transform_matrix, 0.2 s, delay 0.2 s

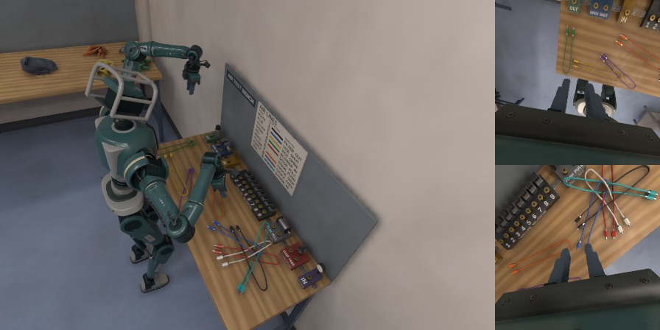R 336 -381 287, 26 -16 -95, -52 -85 0, 27. L 400 154 486, -7 12 -99, -6 -99 -12, 27. Base. Camera -131 -1118 1344, 44 56 -70, 85 -50 13
right matrix: 0.814 -0.519 0.261 0.336 -0.494 -0.855 -0.159 -0.381 0.305 0.001 -0.952 0.287; gripper: 0.027
left matrix: 0.996 -0.062 -0.067 0.400 -0.054 -0.991 0.123 0.154 -0.074 -0.119 -0.990 0.486; gripper: 0.027
base: 0.000 0.000 0.000

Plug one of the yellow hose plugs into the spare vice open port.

right matrix: 0.814 -0.520 0.260 0.336 -0.495 -0.854 -0.159 -0.381 0.305 0.000 -0.952 0.287
left matrix: 0.923 -0.343 -0.174 0.408 -0.244 -0.872 0.425 0.157 -0.297 -0.350 -0.888 0.360
